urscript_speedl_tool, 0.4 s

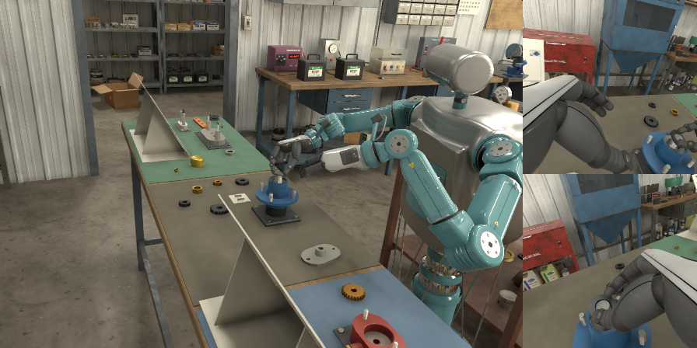R 85 504 1188, -29 63 -72, -93 -1 36, 12, tips 15 29 125, 15 67 125, 7 45 63. L 171 423 1016, -34 64 69, 90 0 44, 70, tips 15 -4 125, 21 -90 126, 4 -90 125. Base. Camera 657, 2 40 92, 100 -6 0

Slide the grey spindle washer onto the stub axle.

speedl(in_tool([-0.020, 0.001, 0.017, 0.00, 0.00, 0.00]), a=5) # right
rq_move(255) # right
set_thumb([-0.001, -0.003, 0.001]) # right
set_index([0.000, -0.001, 0.000]) # right
set_middle([0.000, 0.000, -0.003]) # right
speedl(in_tool([0.000, 0.000, 0.000, 0.00, 0.00, 0.00]), a=5) # left
rq_move(67) # left
set_thumb([0.000, 0.000, 0.000]) # left
set_index([0.000, 0.000, 0.000]) # left
set_middle([0.000, 0.000, 0.000]) # left
set_base([0.000, 0.000, 0.000])
